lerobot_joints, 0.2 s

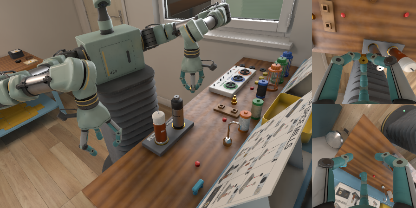R joints 105 44 -89 94 -123 124 71, 516 -259 235, 0 0 -100, -43 90 0, 60, tips 0 -38 146, 33 19 146, -33 19 146. L joints 111 42 -98 117 -108 108 1, 424 183 214, 0 0 -100, 80 -60 -1, 19, tips 0 16 146, 16 -9 146, -16 -10 146. Torso joints 323. Base. Camera 1023 -326 680, -73 39 -56, 54 84 -11
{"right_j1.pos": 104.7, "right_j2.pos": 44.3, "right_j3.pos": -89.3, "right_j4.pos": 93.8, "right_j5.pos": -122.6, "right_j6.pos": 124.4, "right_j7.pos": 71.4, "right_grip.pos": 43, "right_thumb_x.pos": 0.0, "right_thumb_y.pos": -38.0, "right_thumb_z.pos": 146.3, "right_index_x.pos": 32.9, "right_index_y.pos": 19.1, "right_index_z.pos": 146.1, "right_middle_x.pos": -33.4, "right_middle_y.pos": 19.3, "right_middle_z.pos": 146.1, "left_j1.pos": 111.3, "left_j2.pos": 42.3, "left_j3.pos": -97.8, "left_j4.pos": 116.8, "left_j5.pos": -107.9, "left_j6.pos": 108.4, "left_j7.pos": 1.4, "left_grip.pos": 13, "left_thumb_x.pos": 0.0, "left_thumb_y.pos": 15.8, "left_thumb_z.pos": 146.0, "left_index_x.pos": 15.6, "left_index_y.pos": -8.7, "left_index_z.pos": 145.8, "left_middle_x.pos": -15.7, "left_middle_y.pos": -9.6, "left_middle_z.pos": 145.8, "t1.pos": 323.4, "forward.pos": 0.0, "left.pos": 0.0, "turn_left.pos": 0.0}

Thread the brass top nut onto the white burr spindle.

{"right_j1.pos": 104.7, "right_j2.pos": 44.3, "right_j3.pos": -89.3, "right_j4.pos": 93.8, "right_j5.pos": -122.6, "right_j6.pos": 124.4, "right_j7.pos": 71.4, "right_grip.pos": 43, "right_thumb_x.pos": 0.0, "right_thumb_y.pos": -37.9, "right_thumb_z.pos": 146.3, "right_index_x.pos": 33.0, "right_index_y.pos": 19.2, "right_index_z.pos": 146.0, "right_middle_x.pos": -33.1, "right_middle_y.pos": 19.0, "right_middle_z.pos": 146.1, "left_j1.pos": 110.8, "left_j2.pos": 33.9, "left_j3.pos": -93.7, "left_j4.pos": 113.6, "left_j5.pos": -106.9, "left_j6.pos": 109.9, "left_j7.pos": 19.5, "left_grip.pos": 3, "left_thumb_x.pos": 0.0, "left_thumb_y.pos": 6.4, "left_thumb_z.pos": 141.8, "left_index_x.pos": 2.3, "left_index_y.pos": -1.1, "left_index_z.pos": 138.3, "left_middle_x.pos": -3.5, "left_middle_y.pos": -2.4, "left_middle_z.pos": 139.8, "t1.pos": 323.4, "forward.pos": 0.0, "left.pos": -0.1, "turn_left.pos": 0.0}
